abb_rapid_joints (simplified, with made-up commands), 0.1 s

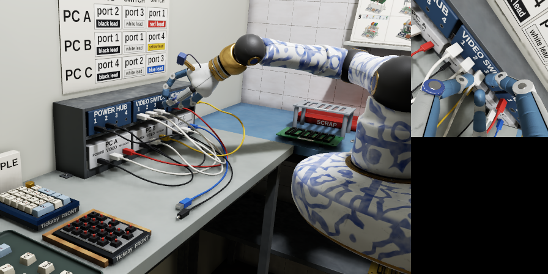R joints 68 92 97 129 -131 62 133, 605 8 154, 79 17 -59, 35 -91 21, 20, tips 0 -18 146, 16 9 146, -15 9 147. Torso joints 510. Base. Camera -35 862 383, 50 -82 -29, -84 -54 6
MoveAbsJ [68.1,91.6,96.6,129.2,-130.8,62.2,132.7], v10, fine, tool0;
g_MoveTo 20.0;
Set_thumb [0.0,-18.0,146.3];
Set_index [15.6,9.1,146.4];
Set_middle [-15.4,9.2,146.6];
Set_torso [510.3];
Set_base [0.0,0.0,0.0];

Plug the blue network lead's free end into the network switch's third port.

MoveAbsJ [68.4,91.3,97.0,129.5,-130.2,62.4,132.7], v50, fine, tool0;
g_MoveTo 20.2;
Set_thumb [0.0,-18.1,146.3];
Set_index [15.7,9.1,146.4];
Set_middle [-15.5,9.8,146.6];
